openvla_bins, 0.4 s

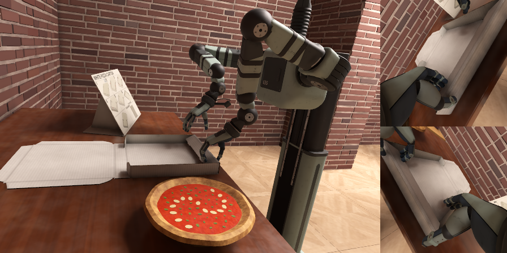R 29 10 1098, -9 95 29, -85 8 -51, 81, tips 13 -10 103, 17 89 104, 3 90 105, -11 90 102. L 79 115 921, -12 95 28, 99 11 8, 34, tips 13 -16 104, 18 -63 105, 3 -63 105, -10 -63 102. Base. Camera 1207, 10 -95 -29

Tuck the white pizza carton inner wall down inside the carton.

128 128 128 128 128 128 216 127 137 130 128 121 129 128 121 129 128 122 128 127 137 130 128 128 128 84 128 124 128 128 124 129 128 130 128 128 133 128 128 128 128
